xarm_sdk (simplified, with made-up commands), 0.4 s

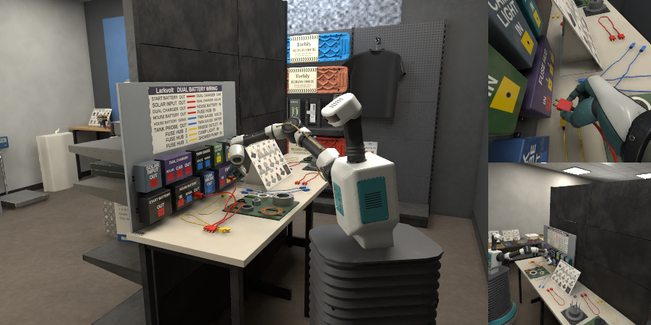R 481 -697 962, 54 -40 -74, -74 -64 -20, 10, tips 17 29 124, 15 64 126, 7 45 62, -10 43 56, -22 41 51. Base. Camera 490 1191 1453, -4 -98 -21, -100 5 -2
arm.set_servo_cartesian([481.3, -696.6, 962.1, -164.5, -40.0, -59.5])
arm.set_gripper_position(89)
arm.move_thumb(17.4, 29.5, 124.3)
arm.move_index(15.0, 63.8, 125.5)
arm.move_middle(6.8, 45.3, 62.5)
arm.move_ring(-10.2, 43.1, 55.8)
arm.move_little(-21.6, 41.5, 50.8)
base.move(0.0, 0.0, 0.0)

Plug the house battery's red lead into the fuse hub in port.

arm.set_servo_cartesian([483.4, -725.4, 929.9, -177.5, -38.1, -33.8])
arm.set_gripper_position(0)
arm.move_thumb(18.4, 60.5, 111.3)
arm.move_index(21.0, 32.8, 111.6)
arm.move_middle(6.7, 45.4, 62.5)
arm.move_ring(-10.3, 43.4, 55.6)
arm.move_little(-21.2, 41.5, 50.8)
